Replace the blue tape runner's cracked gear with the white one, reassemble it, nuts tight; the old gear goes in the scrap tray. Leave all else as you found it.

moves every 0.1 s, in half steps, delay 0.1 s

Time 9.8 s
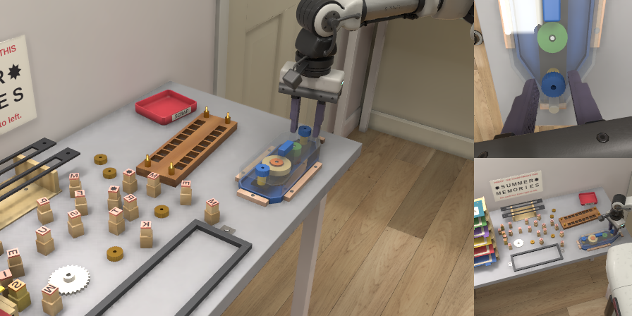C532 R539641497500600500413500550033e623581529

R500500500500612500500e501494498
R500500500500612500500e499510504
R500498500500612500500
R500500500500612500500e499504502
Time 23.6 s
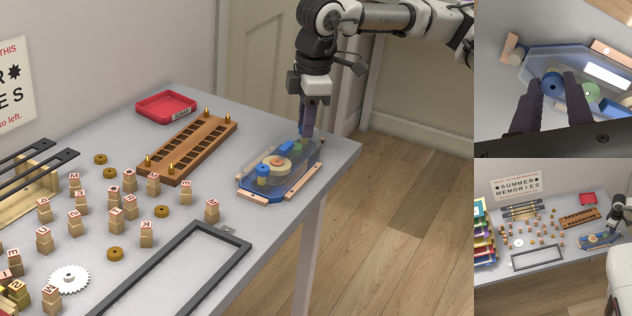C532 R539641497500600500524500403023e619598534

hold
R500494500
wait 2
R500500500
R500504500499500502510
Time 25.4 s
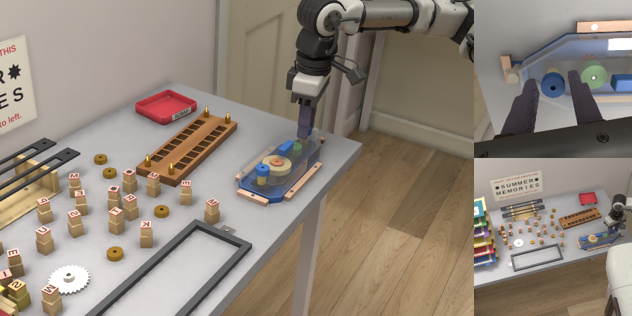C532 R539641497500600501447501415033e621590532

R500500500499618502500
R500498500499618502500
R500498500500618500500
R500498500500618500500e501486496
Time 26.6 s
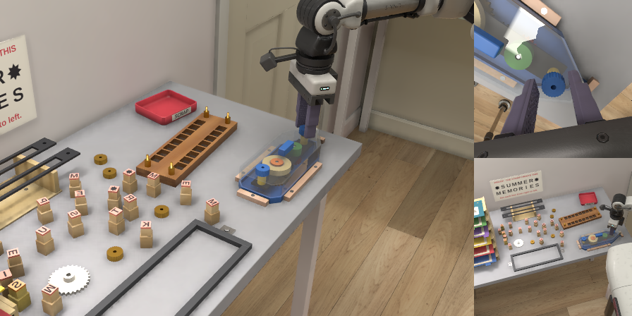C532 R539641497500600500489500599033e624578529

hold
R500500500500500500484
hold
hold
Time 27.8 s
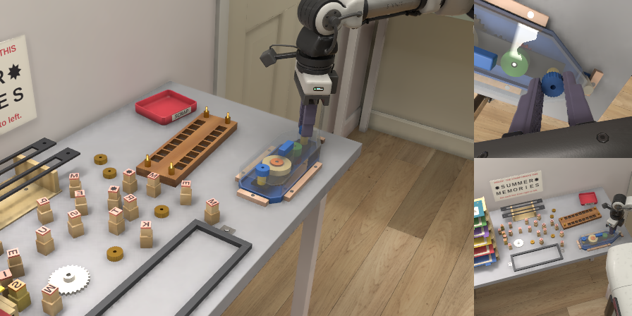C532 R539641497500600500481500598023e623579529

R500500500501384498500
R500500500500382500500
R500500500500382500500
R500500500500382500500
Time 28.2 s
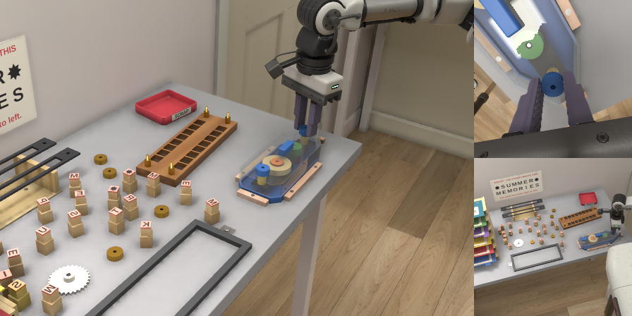C532 R539641497500600500421500561023e622588532

R500500500500382500500
R500500500500382500500
R500500500500382500500e492520503
R500500500500382500500e498500499
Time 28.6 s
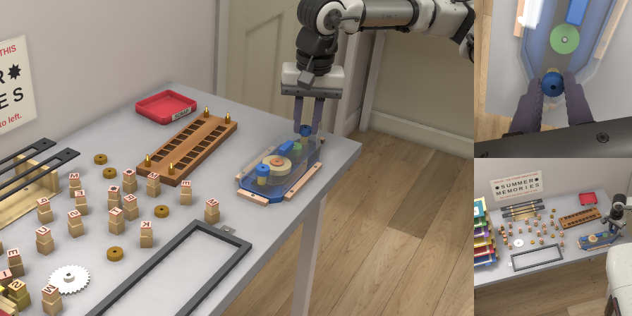C532 R539640497500600500401500484023e620595533

R500500500500382500500
R500500500500382500500e496506500
R500500500500382500500e500498500
R500502500500382500500
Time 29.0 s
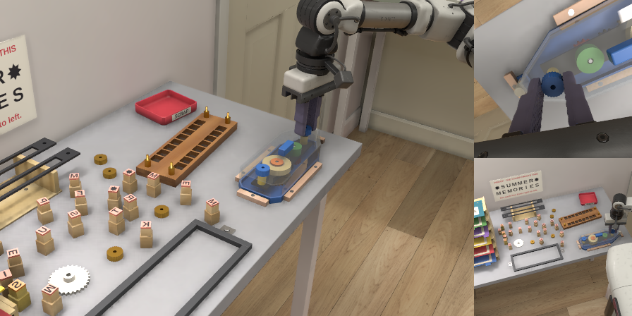C532 R539640497500600500446500416023e620596533

R500502500500382500500
R500500500500390500500
R500496500500428500500
R501494498500470500500
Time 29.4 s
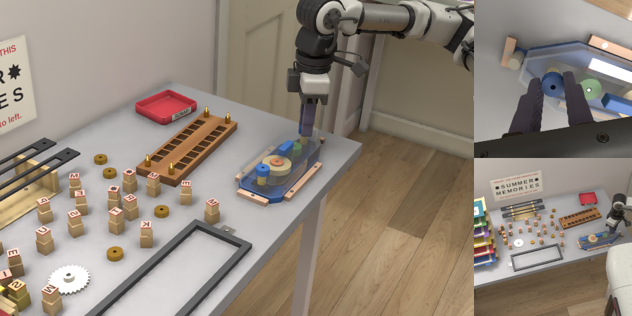C532 R539640497500600500520500402023e619601534

hold
R500494500
hold
hold
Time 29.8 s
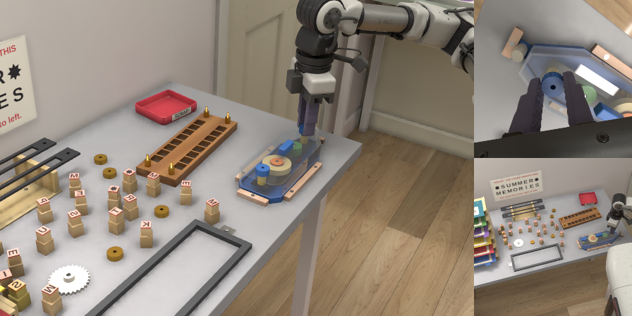C532 R539640497501600500526500403023e618600534

hold
R500502500
R500504500499500502510
R501504498
hold
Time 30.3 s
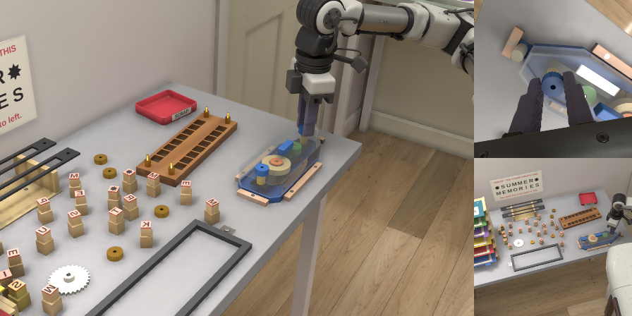C532 R539640497500600500526500403023e619601534

hold
hold
hold
R500500500500508500500
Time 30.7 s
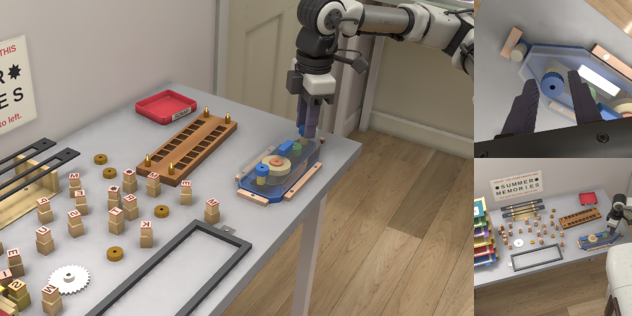C532 R539640497500600500526500403033e619601534

R499500502500544500500
R499500502500584500500
R500500500500606500500
R501500498500610500500e509460493
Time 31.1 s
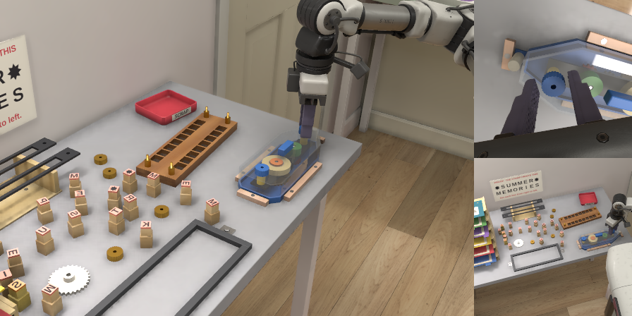C532 R539641497500600500469500405033e620597534

R500500500500612500500
R500500500500612500500
R500500500498612499500
R500500500500612500500
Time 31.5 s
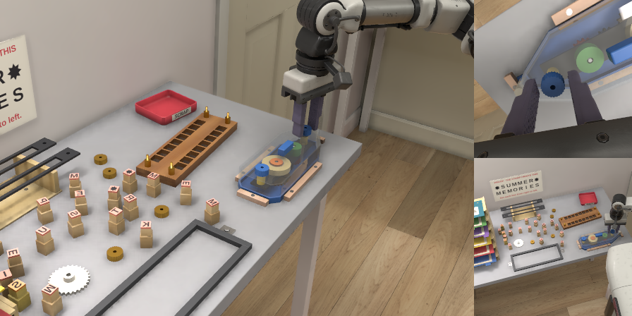C532 R539641497500600500416500446033e621589532

R499498502500612500500
R500500500499612502500
R500500500499612502500
R500500500500612500500e502484494
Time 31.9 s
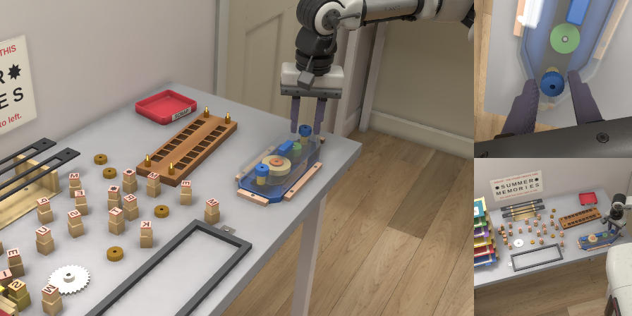C532 R539641497500600500403500522033e623581530

R500498500500612500500e501492498
R500500500500610500500e499510504
R500500500500610500500e500500500
R500502500500612500500e499504502
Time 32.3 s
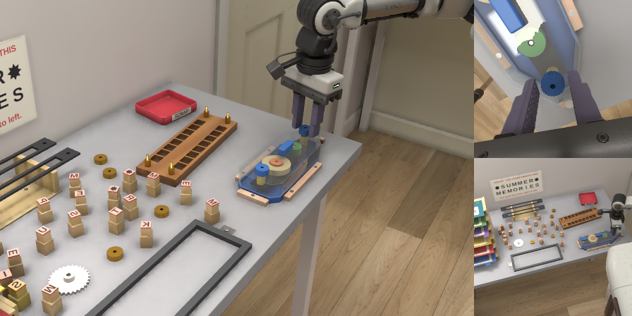C532 R539641497500600500455500589033e623581530

R500500500500612500500e502500501
R500500500499612502500e503498499
R500500500500612500500e500502500
R500500500500612500500
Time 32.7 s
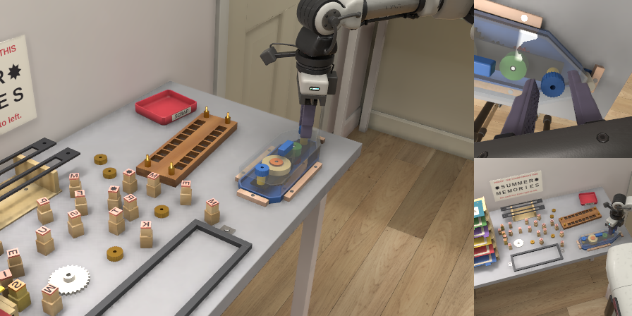C532 R539641497500600500532500595033e623581529

R500500500500612500500e499506502
R500498500500612500500e500498500
R500500500500612500500e499506504
R500500500500612500500e500500500
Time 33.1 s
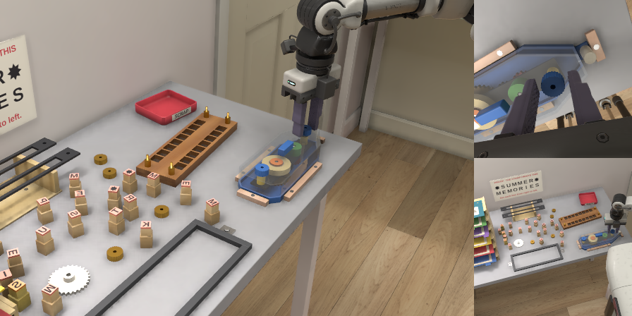C532 R539640497500600500590500544033e623580529

R500502500500612500500e500500500
R500500500500612500500e500500500
R500500500500612500500
R500500500500610500500e504474491
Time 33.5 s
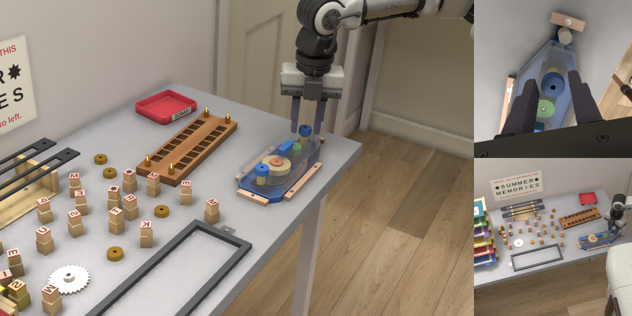C532 R539641497500600500597500477033e623580529

R500500500500612500500e504470489
R500500500499604502500e501498498
R500500500500568500500
R500500500500528500500
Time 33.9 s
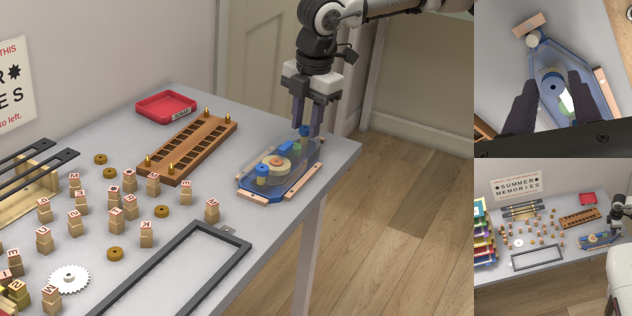C532 R539641497500600500561500421033e623577528

hold
R500500500500500500485
hold
hold
hold
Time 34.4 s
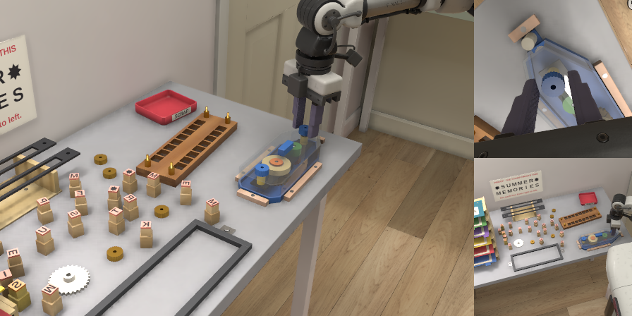C532 R539641497500600500560500420030e623577528

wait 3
R500500500500500500490
hold
hold
R500500500500456500500
R500500500500412500500e496540516
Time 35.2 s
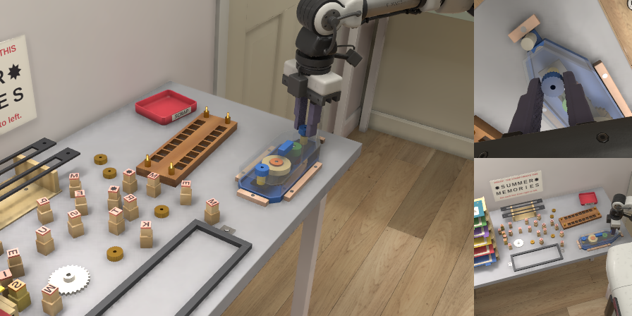C532 R539641497500600500568500426023e623578528

R500500500500390500500
R500500500500388500500
R501500498500388500500
R500500500500388500500e491544512
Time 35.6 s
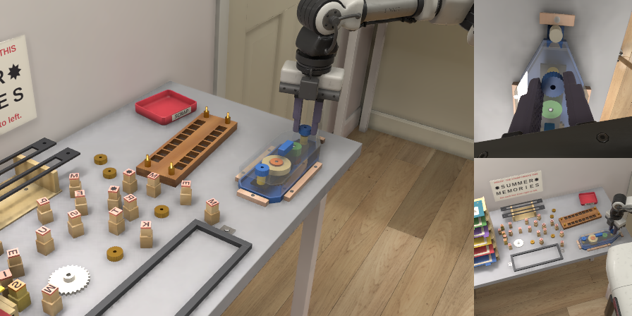C532 R539640497500600500600500496023e622586531

R500502500500388500500
R500500500500388500500
R500500500500390500500
R500500500500390500500e495514502
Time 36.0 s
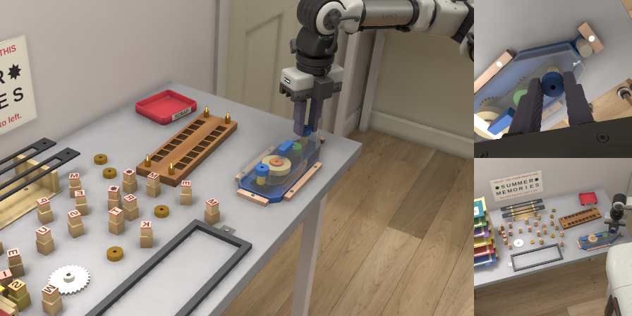C532 R539641497500600500574500567023e621594533

R500500500500388500500e498500499
R500500500502388501500
R500500500502388501500e502500501
R500500500500388500500e498498499
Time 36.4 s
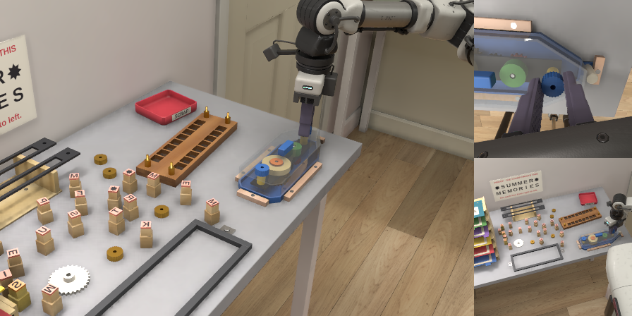C532 R539641497500600500495500600023e620595533

R500500500500388500500
R500500500500388500500e500502500
R500500500500388500500e503492499
R500500500500388500500
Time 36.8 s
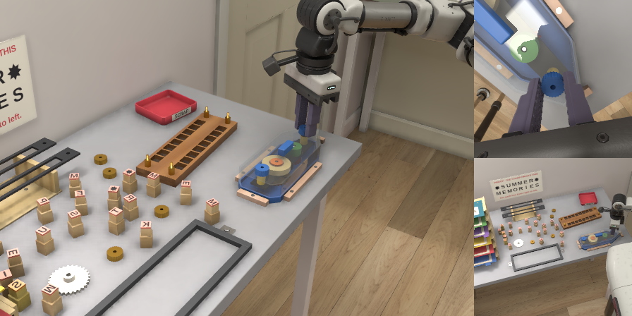C532 R539640497500600500432500574023e620595533

R500500500500388500500e500502500
R500502500500388500500e501494498
R500500500500388500500
R500500500500388500500e502500501
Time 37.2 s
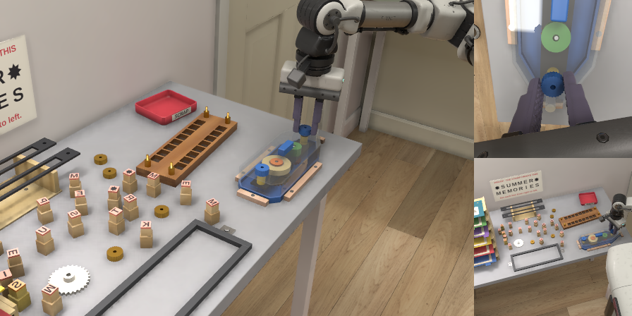C532 R539640497500600500400500504023e620596534

R500500500500388500500e501492498
R500500500500390500500
R500500500500388500500e498498499
R500500500500388500500e498496499
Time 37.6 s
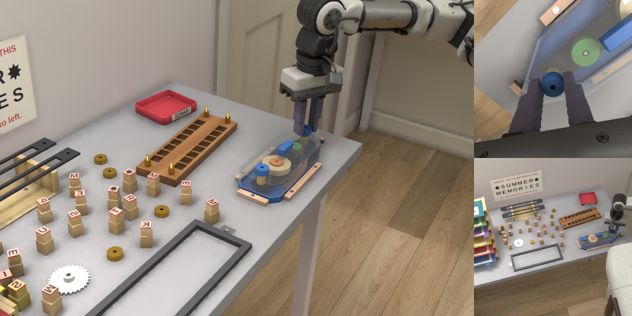C532 R538641497500600500434500425023e620596534

R500500500502388501500
R500502500500388500500
R500502500500388500500
R500500500500396500500
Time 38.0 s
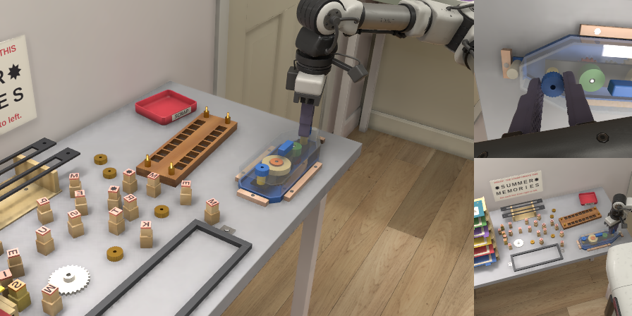C532 R539641497500600500496500400023e619600534

R500496500500432500500
R500492500
hold
hold
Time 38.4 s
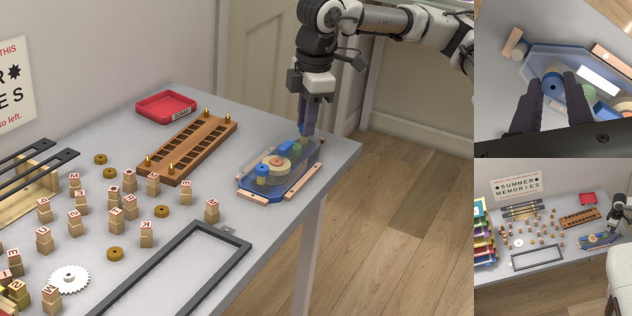C532 R539639497500600500526500403023e618602534

R500500500500500500500
hold
R500498500
R500490500
R498482499500506500500
R492474503500542500500e508436490
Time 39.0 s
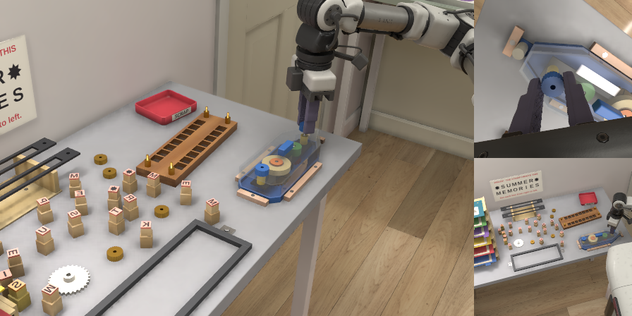C532 R538638497500600500525500403023e618601534

R482474508500582500500e508414486
R474476511500604500500e498422484
R469486514500608500500
R466492517500608500500
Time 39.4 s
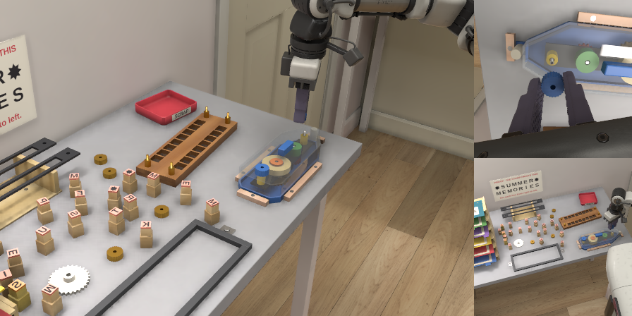C532 R533633499501600500452500412023e617586531

R464494516499608502500e477478493
R464496516499608502500e479480494
R464500516500608500500
R464502516500608500500e474472490
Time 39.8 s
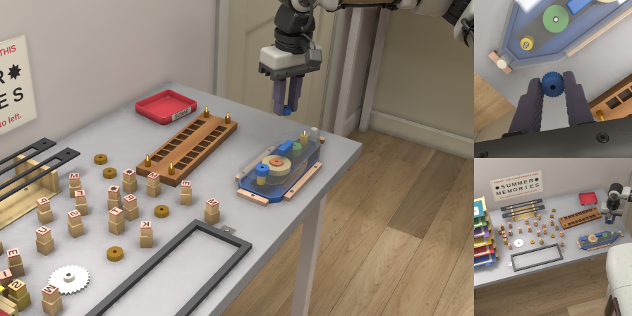C532 R526633502500600500408500460023e613580530

R464504514500608500500e472486494
R466510515500608500500e469514503
R466514515500608500500e471516504
R470522512500608500500
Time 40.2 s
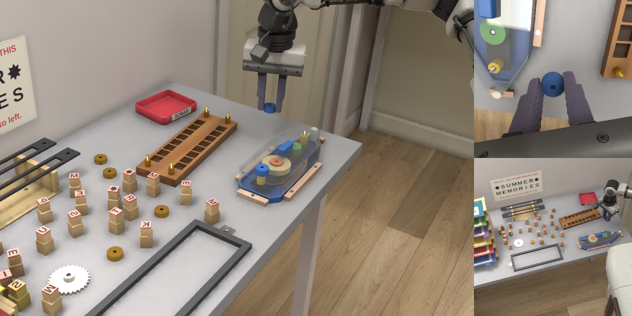C532 R519635506501600499410501543023e606580530

R476526512502608501500e481502499
R484532509502608501500e488516504
R490538505499602502500e492514503
R495544502500566500500e497512503
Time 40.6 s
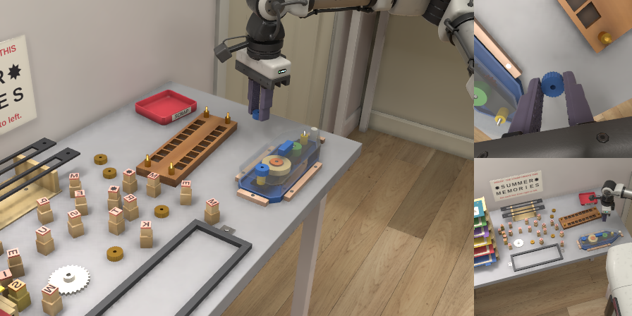C532 R516641507500600500455500589023e603582530

R498546499500528500500
R500544500
R500534500
R500518500
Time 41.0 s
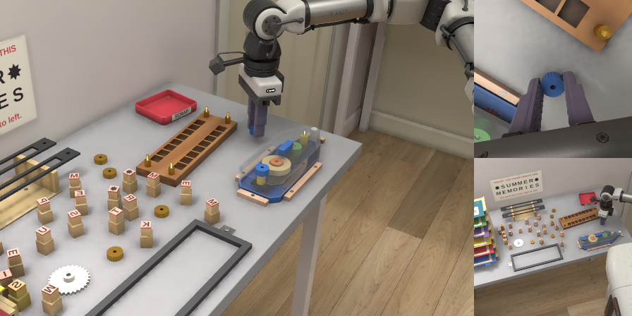C532 R515649507500600500466500594023e603585531

R500506500
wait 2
R500502500
R500504500
R500506500
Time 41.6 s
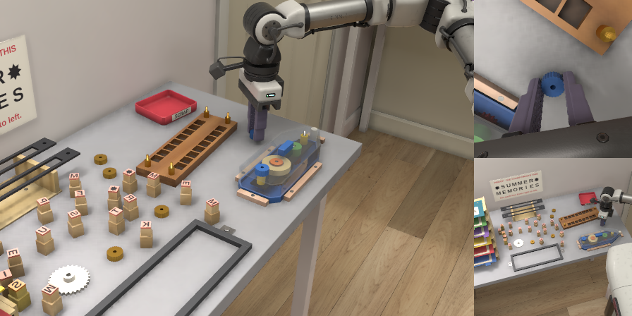C532 R515650507500600500466500594023e603586531

R500508500
R500508500
R500508500
R500506500
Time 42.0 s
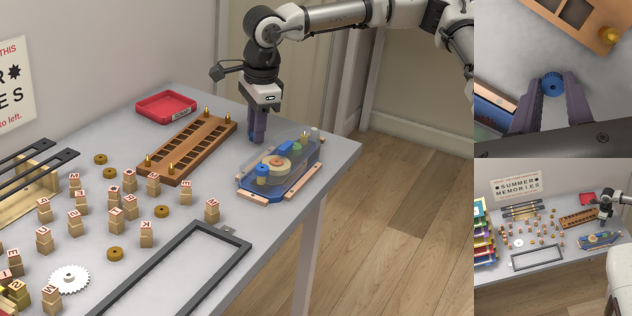C532 R515652507500600500466500594023e602586531

R500500500
hold
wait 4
R500500500500500500510
R500500500500500500508
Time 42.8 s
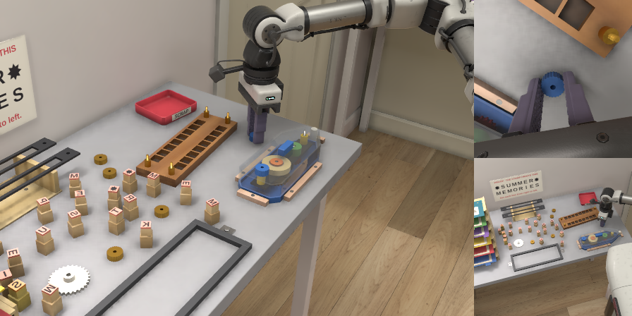C532 R515652507500600500466500594023e602586531

hold
hold
hold
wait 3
R500484500
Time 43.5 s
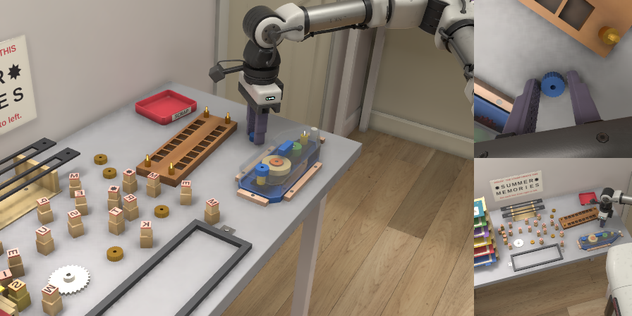C532 R515652507500600500466500594031e602586531

R500468500
R500450500
R501442496500508500503
R500432483500544500500e499474491
